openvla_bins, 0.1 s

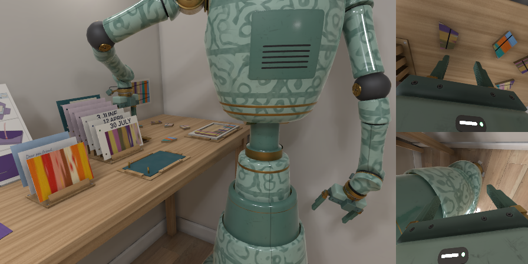R 487 298 979, -30 73 61, 92 40 -3, 110. L -316 -46 1207, 3 96 28, 56 -24 79, 58. Base. Camera 1139, -2 -96 -28

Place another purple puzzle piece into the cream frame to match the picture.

128 128 128 128 128 128 255 116 133 126 128 128 128 136 128 128 128
